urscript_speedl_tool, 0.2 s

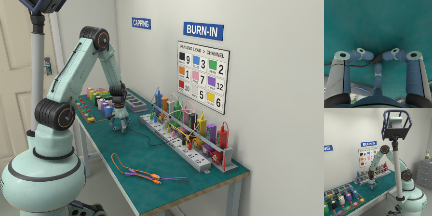R -240 680 1372, 3 100 -1, -40 2 92, 23, tips 0 -20 132, 17 10 132, -17 10 133. Base. Camera 683, 0 37 93, 100 1 0

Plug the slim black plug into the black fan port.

speedl(in_tool([0.000, 0.000, 0.000, 0.00, 0.00, 0.00]), a=5)
rq_move(213)
set_thumb([0.000, 0.000, 0.000])
set_index([0.000, 0.000, 0.000])
set_middle([0.000, 0.000, 0.000])
set_base([0.000, 0.000, 0.00])
